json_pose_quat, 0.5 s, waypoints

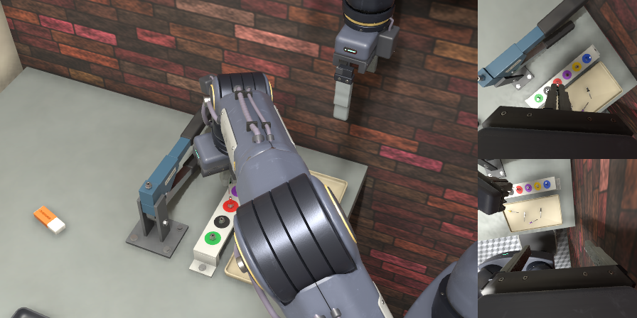R 349 -278 1032, 0 0 -100, 0 -100 0, 110. L 496 -141 893, 20 -17 -96, -65 -76 0, 4. Camera 151 464 1688, 32 -60 -74, -89 -46 -2
{"right": {"position": [0.349, -0.278, 1.032], "rotation": [0.001, -1.000, 0.000, 0.001], "gripper": 0.110}, "left": {"position": [0.496, -0.141, 0.893], "rotation": [0.046, 0.929, -0.345, 0.124], "gripper": 0.004}}

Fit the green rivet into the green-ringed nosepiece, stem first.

{"right": {"rotation": [0.000, -1.000, 0.000, 0.000]}, "left": {"position": [0.490, -0.072, 0.877], "rotation": [0.045, 0.930, -0.345, 0.122], "gripper": 0.000}}
